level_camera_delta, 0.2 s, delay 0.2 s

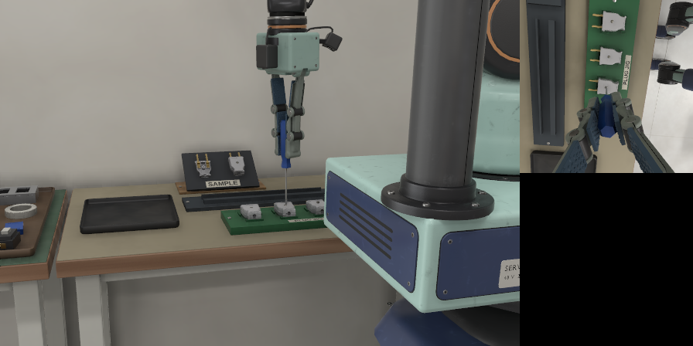R 48 191 948, 2 100 0, 56 -1 -83, 16. Base. Camera 1179, 0 25 97, 100 -1 0

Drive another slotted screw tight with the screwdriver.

R498497501500413500484
